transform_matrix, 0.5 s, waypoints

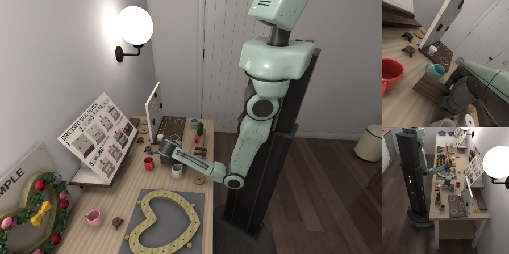R 98 -416 59, -15 -2 -99, -86 -48 14, 8, tips 21 37 148, 21 73 149, 8 54 76, -13 52 68. Base. Camera 746 167 896, -66 -47 -58, -58 82 -1
matrix: 0.481 -0.863 -0.153 0.098 -0.875 -0.484 -0.019 -0.416 -0.058 0.143 -0.988 0.059; gripper: 0.008; thumb: 0.021 0.037 0.148; index: 0.021 0.073 0.149; middle: 0.008 0.054 0.076; ring: -0.013 0.052 0.068
base: 0.000 0.000 0.000

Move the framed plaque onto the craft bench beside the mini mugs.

matrix: 0.490 -0.849 -0.197 0.102 -0.870 -0.490 -0.056 -0.418 -0.049 0.199 -0.979 0.055; gripper: 0.000; thumb: 0.023 0.054 0.143; index: 0.023 0.060 0.146; middle: 0.008 0.053 0.076
